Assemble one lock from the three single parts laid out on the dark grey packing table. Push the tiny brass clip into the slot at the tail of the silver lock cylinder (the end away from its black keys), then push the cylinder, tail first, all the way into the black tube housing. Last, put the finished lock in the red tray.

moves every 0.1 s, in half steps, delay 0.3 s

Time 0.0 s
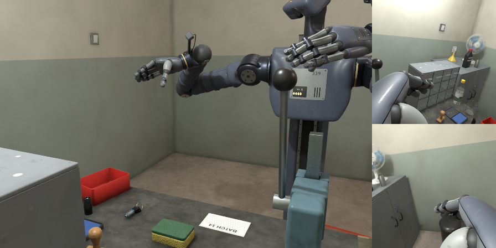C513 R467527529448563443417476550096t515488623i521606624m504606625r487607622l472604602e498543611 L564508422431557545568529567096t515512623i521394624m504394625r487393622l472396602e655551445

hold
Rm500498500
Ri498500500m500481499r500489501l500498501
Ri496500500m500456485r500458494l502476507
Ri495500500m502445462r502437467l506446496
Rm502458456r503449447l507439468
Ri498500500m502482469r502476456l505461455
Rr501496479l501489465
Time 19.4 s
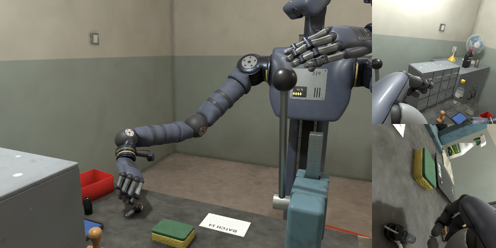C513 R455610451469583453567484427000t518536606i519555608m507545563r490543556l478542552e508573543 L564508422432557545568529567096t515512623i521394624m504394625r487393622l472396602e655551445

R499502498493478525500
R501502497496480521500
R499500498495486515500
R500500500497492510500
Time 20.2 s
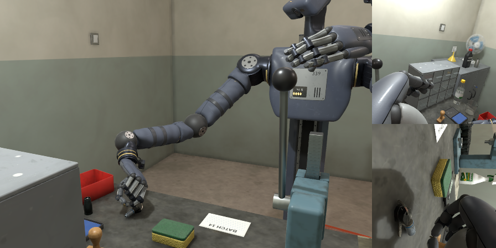C513 R454610450461568438585500447000t518536606i519555608m507545563r490543556l478542552e508573543 L564508422432557545568529567096t515512623i521394624m504394625r487393622l472396602e655551445

R499512498497500497500
R501524497496500495500
R501526497498500494500
R501520497499500496500
R502510499
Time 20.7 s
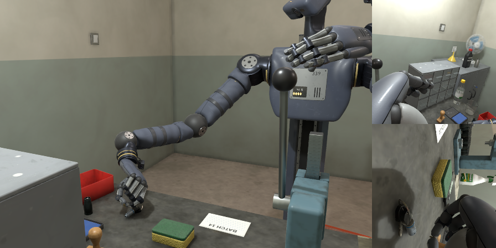C513 R454612450462568437585498447000t518536606i519555608m507545563r490543556l478542552e508573542 L564508422432557545568529567096t515512623i521394624m504394625r487393622l472396602e655551445

hold
hold
R501504502
R501506502
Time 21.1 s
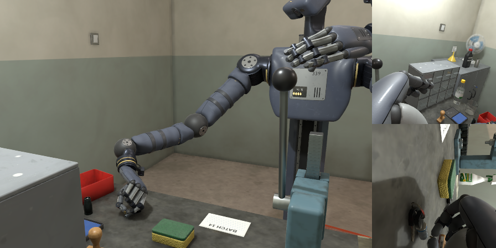C513 R455615450464568436585496447000t518536606i519555608m507545563r490543556l478542552e509573541 L564508422432557545568529567096t515512623i521394624m504394625r487393622l472396602e655551445

R501504502
R501500504
hold
R501498504
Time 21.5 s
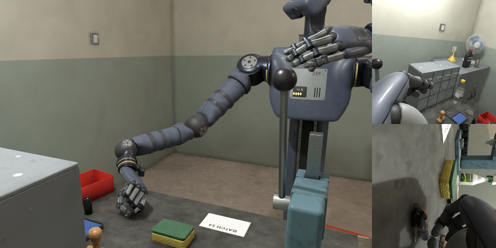C513 R455616450464568437585496447000t518536606i519555608m507545563r490543556l478542552e509573541 L564508422432557545568529567096t515512623i521394624m504394625r487393622l472396602e655551445

hold
hold
hold
R500498500
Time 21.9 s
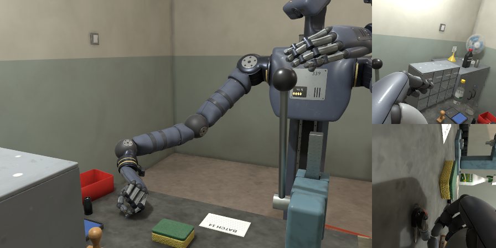C513 R455616450464568437585496447000t518536606i519555608m507545563r490543556l478542552e509574542 L564508422432557545568529567096t515512623i521394624m504394625r487393622l472396602e655551445

R502496499
R503496503
R504500505
R501502504
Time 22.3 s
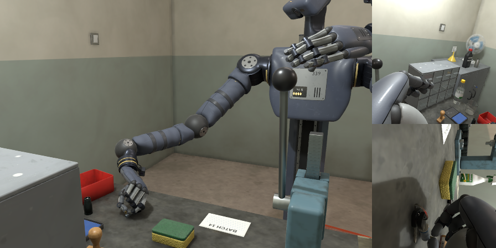C513 R455616450464568437585496447000t518536606i519555608m507545563r490543556l478542552e509574542 L564508422432557545568529567096t515512623i521394624m504394625r487393622l472396602e655551445

hold
R500502500
hold
R503500501
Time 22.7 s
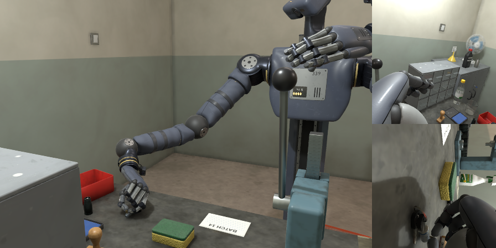C513 R456616451464568437585496447000t518536606i519555608m507545563r490543556l478542552e509574543 L564508422432557545568529567096t515512623i521394624m504394625r487393622l472396602e655551445

hold
R501500502
R501500502
hold
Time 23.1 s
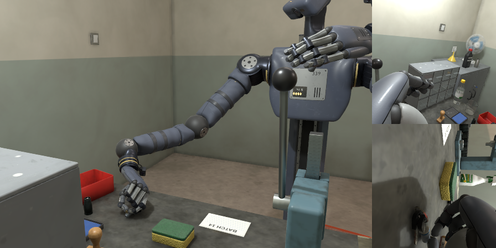C513 R456616451464568437585496447000t518536606i519555608m507545563r490543556l478542552e509575543 L564508422432557545568529567096t515512623i521394624m504394625r487393622l472396602e655551445

hold
hold
R500502500
hold
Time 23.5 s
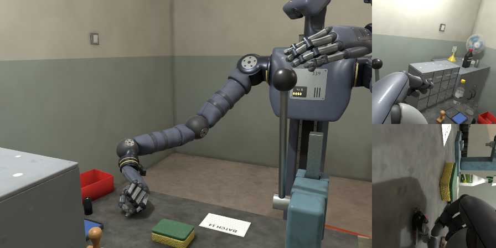C513 R456616451464568437585496447000t518536606i519555608m507545563r490543556l478542552e509575544 L564508422432557545568529567096t515512623i521394624m504394625r487393622l472396602e655551445

R500500500
hold
hold
hold
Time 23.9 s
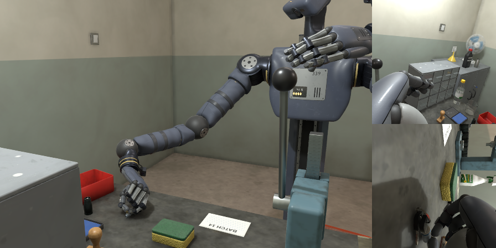C513 R456617451464568437585496447000t518536606i519555608m507545563r490543556l478542552e509575543 L564508422432557545568529567096t515512623i521394624m504394625r487393622l472396602e655551445

Rt501503499i500498499
Rt500501500i500499500
Rt500499500i500501500
Rt500497500i500502500
